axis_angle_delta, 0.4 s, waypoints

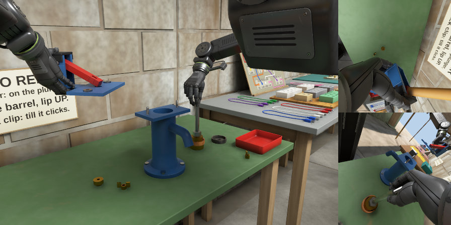R 549 -140 185, 0 0 -100, -38 92 0, 12, tips 13 26 105, 20 51 107, 5 51 106, -8 34 55, -18 33 50. L 518 335 345, 75 -66 -7, 11 2 99, 81, tips 13 10 103, 19 -95 102, 4 -94 105, -10 -96 100, -24 -82 89. Base. Camera -193 462 414, 81 -52 -27, -55 -84 -2

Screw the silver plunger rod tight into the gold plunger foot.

right position: -0.1 -0.2 0.0; rotation: -0.05 -0.02 -1.00 6.7; gripper: 0.0; thumb: 0.2 2.0 -0.8; index: -0.2 -1.2 -0.5; middle: 0.0 -0.9 -0.4; ring: 0.0 0.0 -0.2; little: 0.0 0.0 -0.2
left position: -0.2 -0.2 0.4; rotation: -0.91 0.42 0.00 1.2; gripper: 7.7; thumb: 0.3 -4.3 0.0; index: -0.3 4.7 0.4; middle: 0.1 3.2 0.0; ring: 0.0 2.3 0.5
base: 0.0 0.0 0.0
